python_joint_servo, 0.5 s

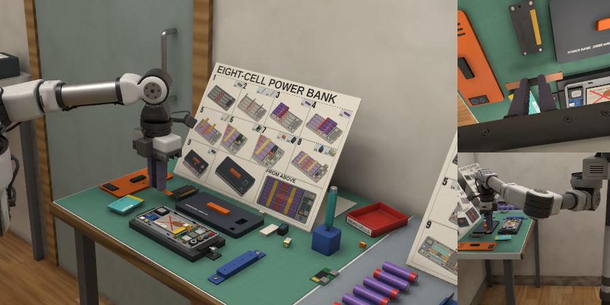R joints -80 96 77 115 79 98 128, 644 161 902, 0 -1 -100, 26 -96 1, 15. Torso joints 537. Base. Camera 132 -912 1466, 51 77 -38, 84 -53 3
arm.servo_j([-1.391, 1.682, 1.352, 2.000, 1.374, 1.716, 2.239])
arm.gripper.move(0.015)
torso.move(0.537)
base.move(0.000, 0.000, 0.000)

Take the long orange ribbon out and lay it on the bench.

arm.servo_j([-1.406, 1.635, 1.425, 2.002, 1.454, 1.672, 2.269])
arm.gripper.move(0.000)
